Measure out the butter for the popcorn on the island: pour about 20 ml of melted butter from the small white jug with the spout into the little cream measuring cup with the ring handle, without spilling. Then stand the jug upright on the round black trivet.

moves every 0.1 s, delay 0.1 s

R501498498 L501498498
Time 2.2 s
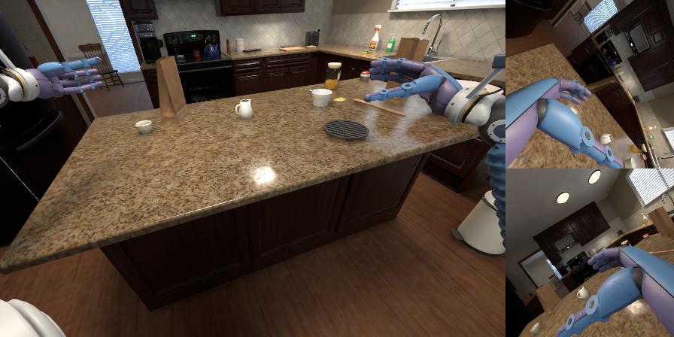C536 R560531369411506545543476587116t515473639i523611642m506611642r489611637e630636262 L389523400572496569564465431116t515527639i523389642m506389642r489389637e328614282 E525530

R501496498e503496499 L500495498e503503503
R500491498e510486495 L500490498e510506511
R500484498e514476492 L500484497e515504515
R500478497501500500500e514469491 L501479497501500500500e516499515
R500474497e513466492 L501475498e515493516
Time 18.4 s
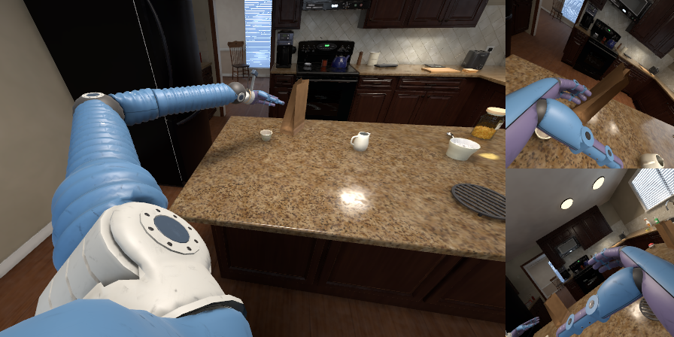C535 R630529324445506583580476555116t515473639i523611642m506611642r489612637e649618178 L528584497594533505513479403116t515527639i523389642m506389642r489388637e394557387 E554534

L540538505499502505500e537534519
L546535502500503506500e544532521
L550533499500503506500e545528519
L549526497501502506500e543521516
L551521495501503506500e545518515
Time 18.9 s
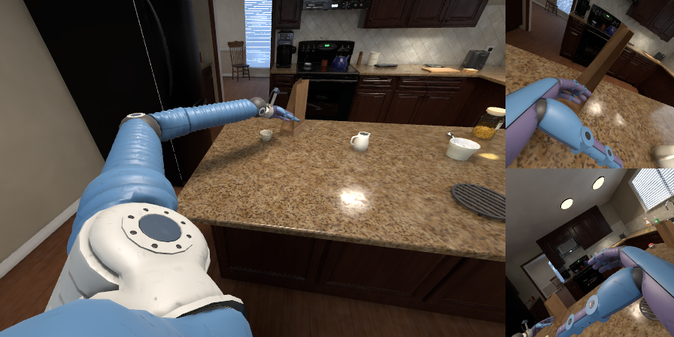C535 R630530323445506583580476555116t515473639i523611642m506611642r489612637e649618177 L551605499591542500510479403116t515527639i523389642m506389642r489388637e414571396 E554534

L550515494502503507500e546515514
L549511493503503507500e544509512
L549507492503503506500e545507511
L547503492504504506500e545505510
L545500491504504506500e542500508
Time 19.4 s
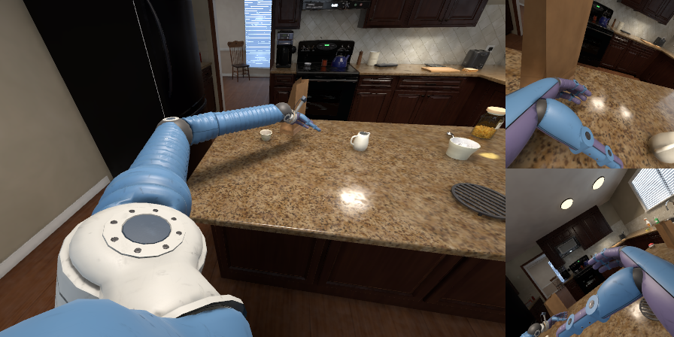C535 R630530323445506583580476555116t515473639i523611642m506611642r489612637e649618178 L575613497586552497506484402116t515527639i523389642m506389642r489388637e432575401 E554534

L541498491504503506500e540498507
L538495492505502506500e538499505
L535492492505502505500e535497504
L532492492504502504500e533496503
L528491492504502504500e531496503
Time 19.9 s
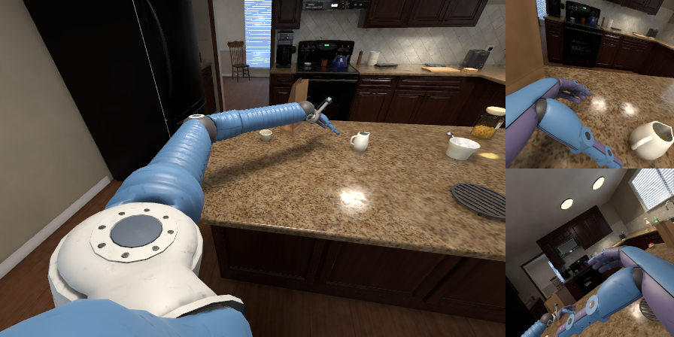C535 R629529324445506583580476555116t515473639i523611642m506611642r489612637e649618178 L598613493579561496501493400116t515527639i523389642m506389642r489388637e453572405 E554534

L524490493504502504500e527495502
L520492494504501503500e523496501
L517492494503501502500e519497500
L512492496502501502500e517498500
L508494497e514499500
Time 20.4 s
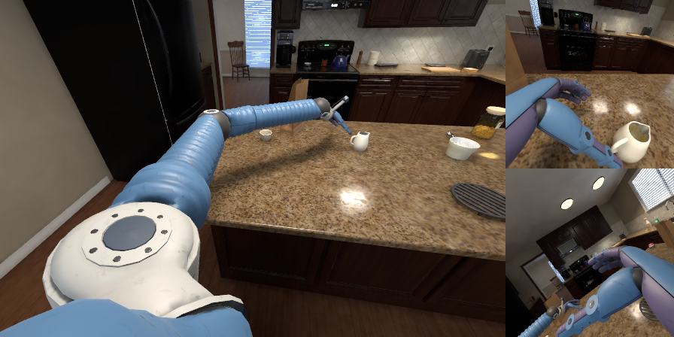C535 R629529324445506583580476555116t515473639i523611642m506611642r489612637e649618178 L609610491575566498498499400116t515527639i523389642m506389642r489388637e462569405 E554534

L505495497501500501500
hold
L500497498501500500500
hold
hold
